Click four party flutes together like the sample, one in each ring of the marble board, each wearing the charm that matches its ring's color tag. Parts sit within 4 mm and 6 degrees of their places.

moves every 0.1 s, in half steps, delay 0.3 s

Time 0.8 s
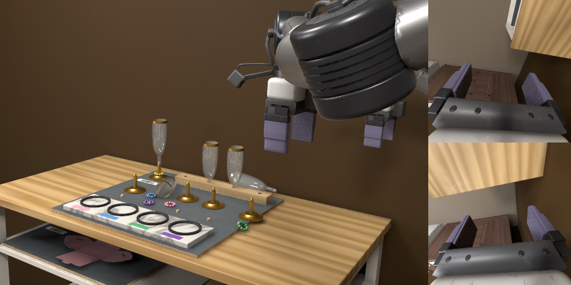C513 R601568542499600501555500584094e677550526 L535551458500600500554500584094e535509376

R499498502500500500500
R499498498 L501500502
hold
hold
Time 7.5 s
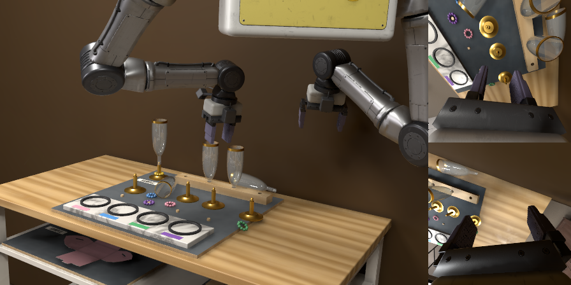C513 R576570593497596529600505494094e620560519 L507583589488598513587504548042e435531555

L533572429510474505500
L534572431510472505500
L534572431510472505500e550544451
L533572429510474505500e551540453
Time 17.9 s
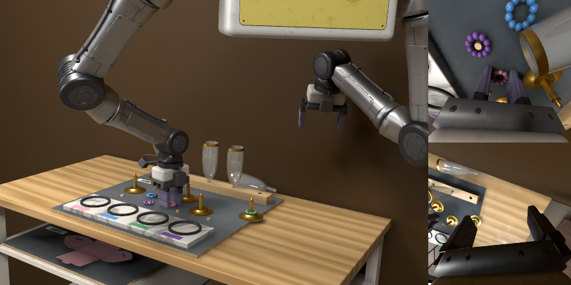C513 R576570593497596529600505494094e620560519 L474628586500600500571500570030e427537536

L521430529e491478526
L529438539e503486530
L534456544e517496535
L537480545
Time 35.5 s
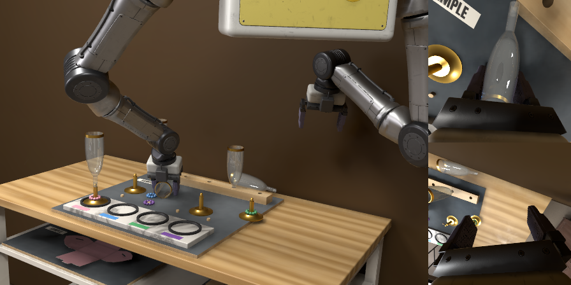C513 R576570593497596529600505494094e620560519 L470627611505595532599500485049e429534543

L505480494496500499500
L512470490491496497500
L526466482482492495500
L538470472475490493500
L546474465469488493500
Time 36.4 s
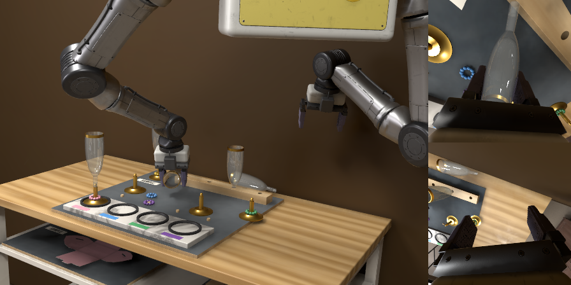C513 R576570593497596529600505494094e620560519 L477618605507599516600494493049e427532545

L551476462464484492500
L551474462464484490500
L549474462464486490500
L550474464464486492500
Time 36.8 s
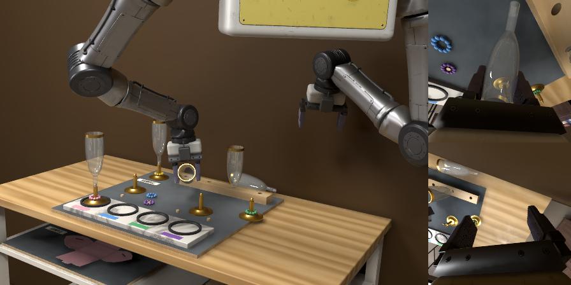C513 R576570593497596529600505494094e620560519 L487613598513599491599487506049e430532549

L552474464464486492500
L552474464466486491500
L552472464466486490500
L552472464464484490500
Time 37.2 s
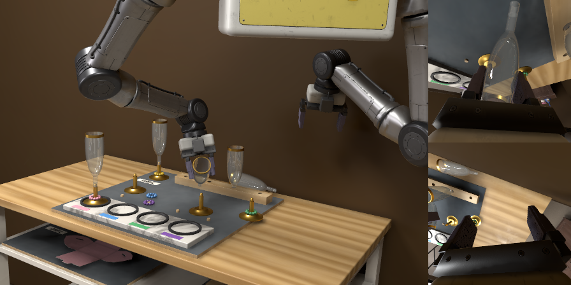C513 R576570593497596529600505494094e620560519 L498608590521593469597484520049e434534551

L552472465464484490500
L550472464464486492500
L552470465466486491500
L552470465466486491500
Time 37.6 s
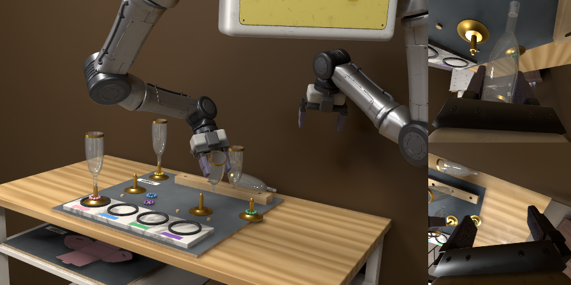C513 R576570593497596529600505494094e620560519 L508602582532580450593485534049e439537551

L552472465464486490500
L550472466464486490500
L549470469466486491500e520516492
L544474472470488492500e516514491
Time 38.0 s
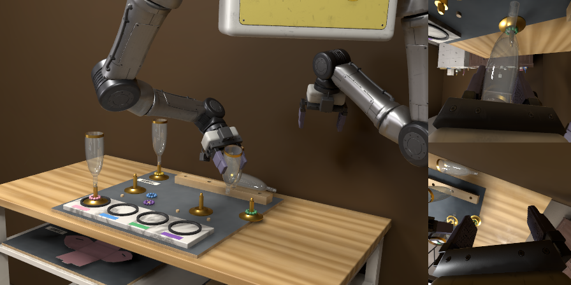C513 R576570593497596529600505494094e620560519 L519596575542564435588490547049e445540550

L537478476475490493500
L523486487484492496500
L510494493493496498500
L504498499498498499500
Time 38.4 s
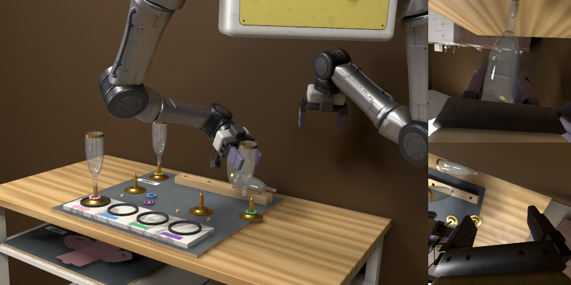C513 R576570593497596529600505494094e620560519 L529590569552544427582497556049e449544549

L502500499
hold
hold
L500504500
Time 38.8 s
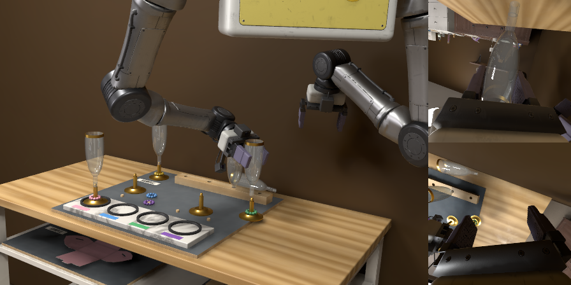C513 R576570593497596529600505494094e620560519 L532588567555537426580500560049e451545547

L500508500
L502514499
L502518499
L501520502
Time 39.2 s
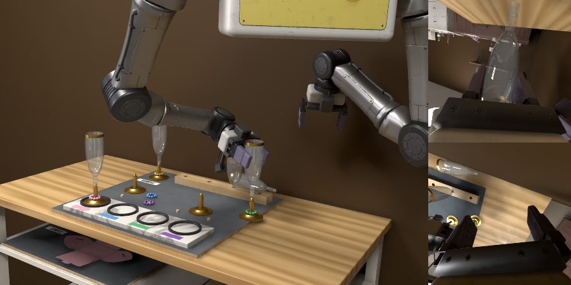C513 R576570593497596529600505494094e620560519 L532589567556537426580500560049e451546547

L501520502
L500516500
L499516498
L499516498502500501500
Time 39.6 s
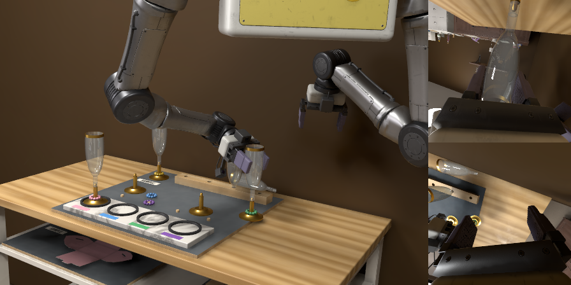C513 R576570593497596529600505494094e620560519 L533592567556537426580500560049e452546547

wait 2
L499512496
L497508497
L491496497502496499500
L481482493502492499500
L463472488501482502500
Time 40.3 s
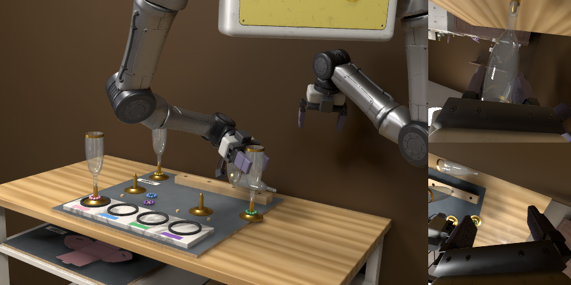C513 R576570593497596529600505494094e620560519 L533593567555537425580500560049e453546547

L446474487500474500500
L432482483500466500500
L425486481499464498500
L425488481499464498500
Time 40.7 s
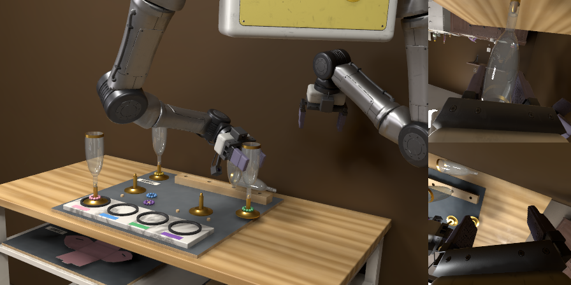C513 R576570593497596529600505494094e620560519 L529589566560538429577500564049e447546544

L423490481500462500500
L423490481498462501500
L421490482498462501500
L423490481500464500500
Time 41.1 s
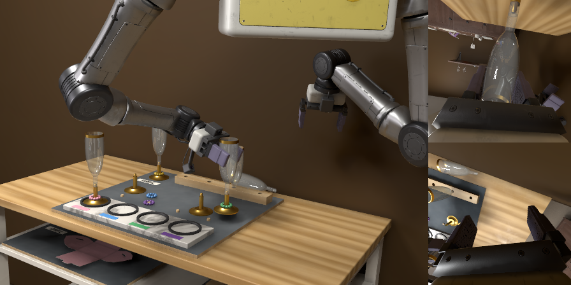C513 R576570593497596529600505494094e620560519 L514586562575538446558499581049e429541529

L423490481502464499500
L421494482499462498500e447442435
L422498484499462498500
L422506484500464500500
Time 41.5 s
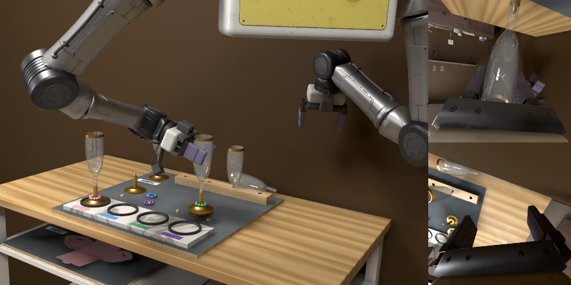C513 R576570593497596529600505494094e620560519 L499584559587538468535500594049e415533513

L424512483500464500500
L433514485500468500500
L445514490500474500500
L467510493500484500500
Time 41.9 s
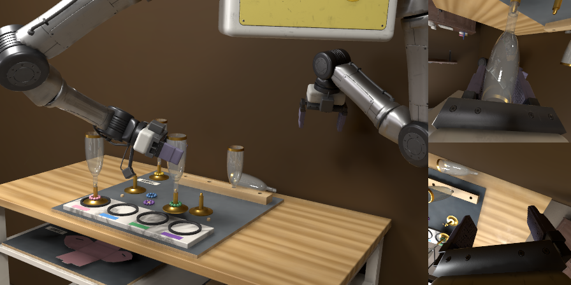C513 R576570593497596529600505494094e620560519 L482583555592538492509499600049e405521500

L482504497500492500500
hold
L500500500
hold
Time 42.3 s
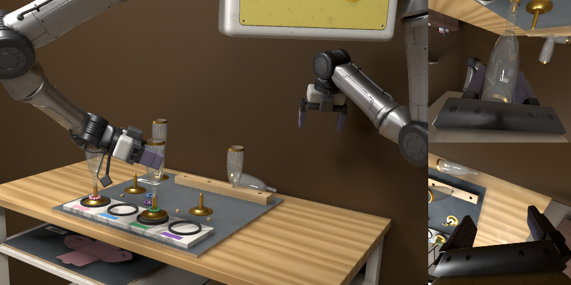C513 R576570593497596529600505494094e620560519 L471586553592538509490499599049e403515492

hold
L500500500
hold
L500502500
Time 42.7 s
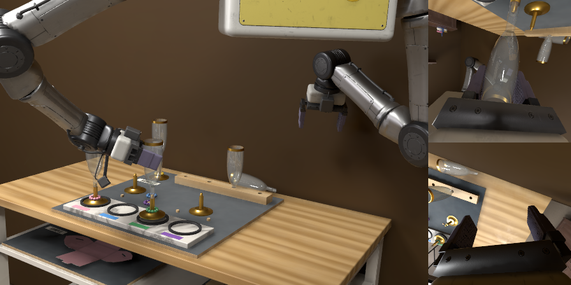C513 R576570593497596529600505494094e620560519 L470586552592538510489499599049e403515491

L500504500
L500508500499498498500
L500512500
L502512499
L500510500
L500506500
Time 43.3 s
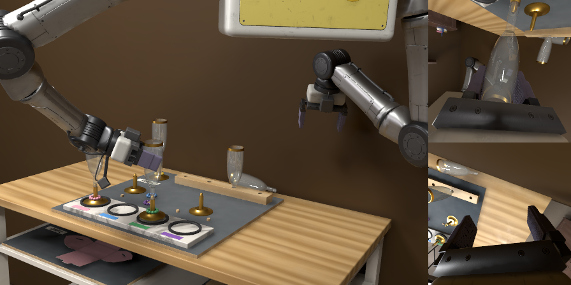C513 R576570593497596529600505494094e620560519 L470587552592537511489500599049e403516491

hold
L500502500
hold
hold
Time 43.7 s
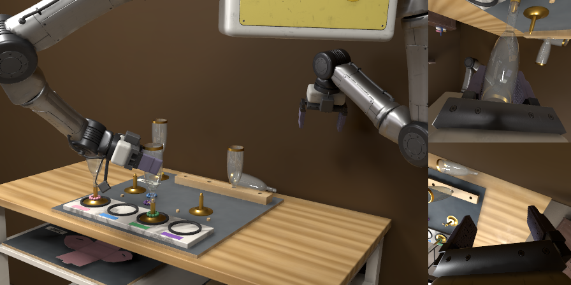C513 R576570593497596529600505494094e620560519 L470589552592537511488500599049e404517491

L500500500
hold
hold
hold
L500500500500500500513
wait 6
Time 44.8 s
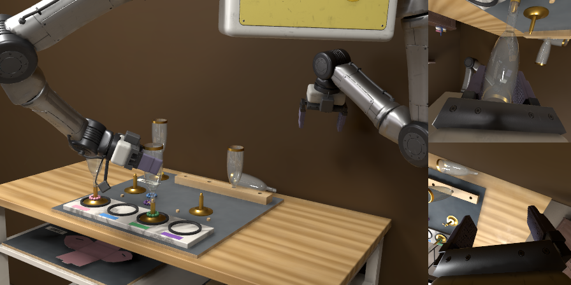C513 R576570593497596529600505494094e620560519 L470589552592537511488500599054e404517491

L502494499
L502480499
L500454500
L498428501
L497408505499500502500
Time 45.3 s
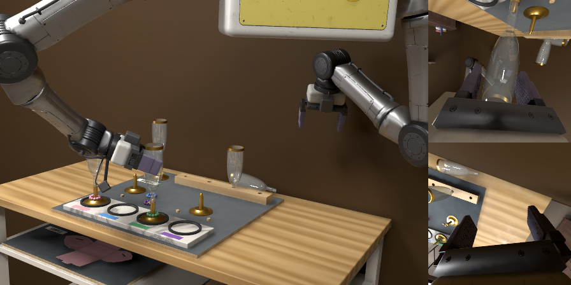C513 R576570593497596529600505494094e620560519 L470589552592537511488500599062e404517491

L498404515499502504480
L496422535500502513500
L491448561500502521500
L487476589499502530500
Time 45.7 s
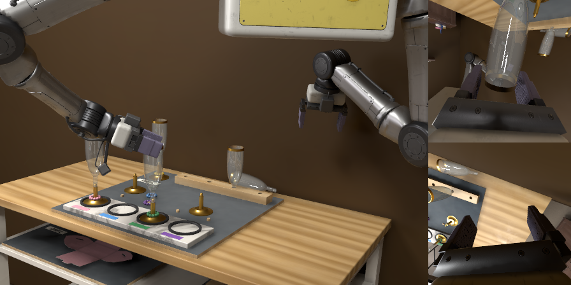C513 R576570593497596529600505494094e620560519 L470575553592538511488500599062e398507491

L484496607498504536500
L483504616497504539500
L482510614498504540500
L483516610498504540500
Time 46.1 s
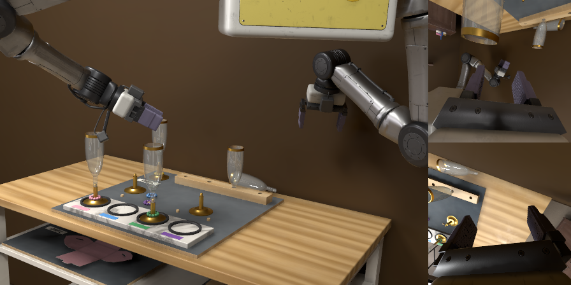C513 R576570593497596529600505494094e620560519 L469564564586550509490499599048e394498499

L484530593499504540500
L485558569499504540500
L488586543498504540500
L490606524498504540500
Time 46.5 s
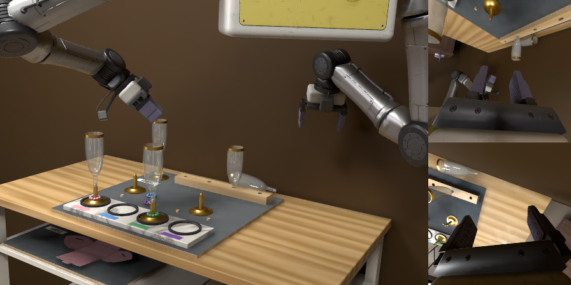C513 R576570593497596529600505494094e620560519 L465566587569572505494499600042e399509514

L491616513499504540500
L490622509500504542500
L492622509498504542500
L493618511498504540500
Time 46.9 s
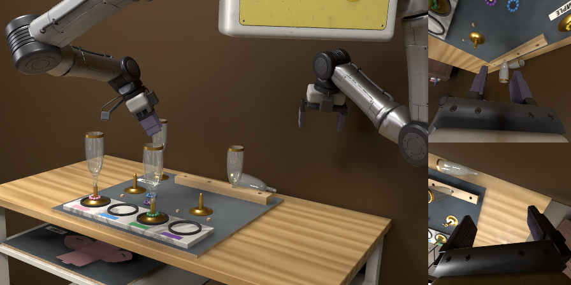C513 R576570593497596529600505494094e620560519 L463581598546589503497499600042e407518526

L492612509499504538500e557544537
L492598507500504534500e554536534
L493574504499502525500
L497544503500502515500
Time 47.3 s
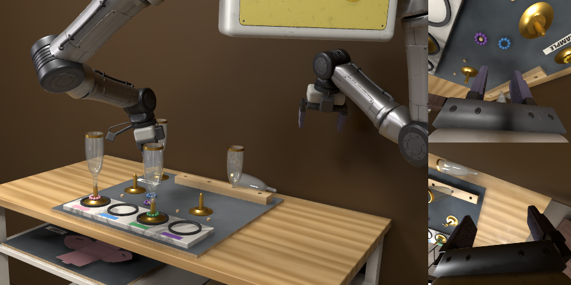C513 R576570593497596529600505494094e620560519 L461606601519598500500500600042e417529534

L498520501500500508500
hold
hold
L500500500
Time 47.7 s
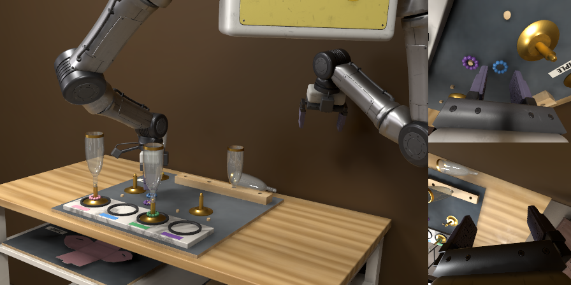C513 R576570593497596529600505494094e620560519 L460621602501600500502500600042e427535539

hold
L500502500
L500506500
L500512500
L501522502
L501528502
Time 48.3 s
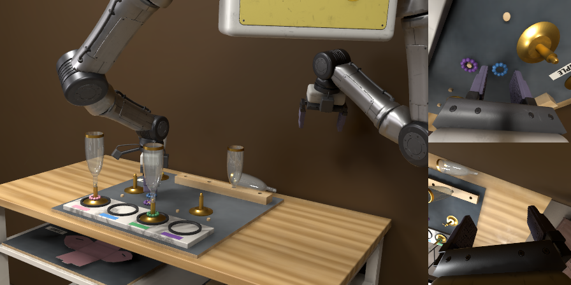C513 R576570593497596529600505494094e620560519 L459622602500600500502500600042e427535539

L502522499499502498500
L499512498500502500483
L500506500
hold
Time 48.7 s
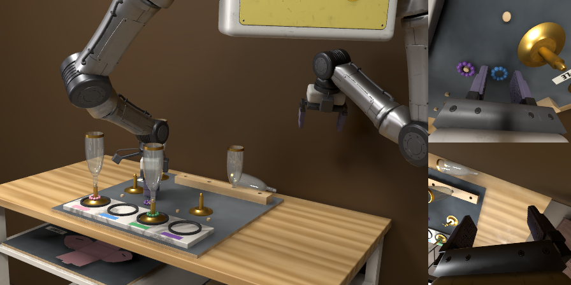C513 R576570593497596529600505494094e620560519 L459626603500600500502500600042e430537540

L500502500
hold
hold
hold
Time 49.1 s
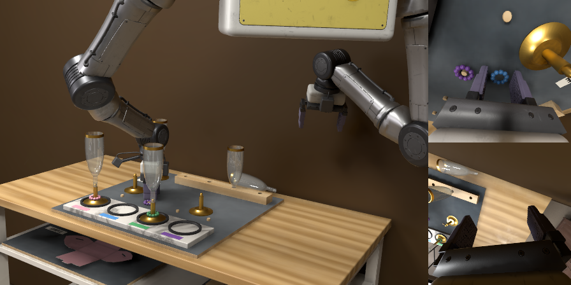C513 R576570593497596529600505494094e620560519 L460628603500600500503500600042e431538540

hold
L500500500500500500495
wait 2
L500496500
L499492502
L495474506
L489456512
